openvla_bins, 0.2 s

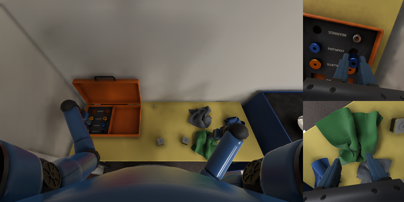R 387 225 752, 4 41 91, -96 -24 16, 58. L -447 150 870, 0 54 84, -100 0 0, 24. Base. Head 0 57. Camera 887, 0 -54 -84

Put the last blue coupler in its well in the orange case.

128 128 128 128 128 128 159 128 130 131 128 128 128 51 128 128 128 128 128
